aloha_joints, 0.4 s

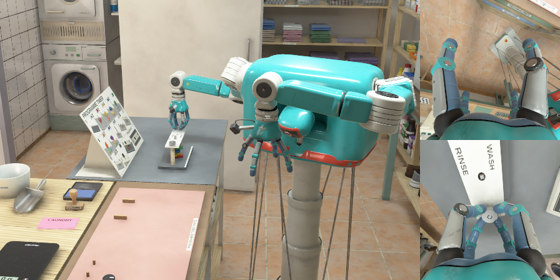R joints -58 24 75 89 -119 97 -137, -213 -680 118, -1 -1 -100, -50 -86 1, 22, tips 0 -18 122, 17 0 122, 0 17 122, -18 0 123. L joints 93 29 -66 92 -83 97 -8, 418 24 330, 0 0 -100, 0 -100 0, 126, tips 0 73 123, 73 0 123, 0 -73 123, -73 0 123. Torso joints 585. Base. Camera 1643 571 902, -81 -47 -35, -51 86 0
[1.630, 0.504, -1.153, 1.597, -1.452, 1.701, -0.136, 1.00, 0.000, 0.073, 0.123, 0.073, 0.000, 0.123, 0.000, -0.073, 0.123, -0.073, 0.000, 0.123, -1.012, 0.421, 1.302, 1.558, -2.069, 1.686, -2.384, 0.17, 0.000, -0.018, 0.122, 0.017, 0.000, 0.122, 0.000, 0.017, 0.122, -0.018, 0.000, 0.123, 0.585, 0.000, 0.000, 0.000]

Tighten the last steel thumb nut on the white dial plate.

[1.629, 0.505, -1.153, 1.597, -1.453, 1.700, -0.137, 1.00, 0.000, 0.073, 0.123, 0.073, 0.000, 0.123, 0.000, -0.073, 0.123, -0.073, 0.000, 0.123, -0.922, 0.400, 1.401, 1.561, -2.170, 1.778, -1.540, 0.05, 0.000, -0.005, 0.115, -0.004, 0.000, 0.110, 0.000, -0.004, 0.110, 0.005, 0.000, 0.109, 0.585, 0.000, 0.000, 0.000]
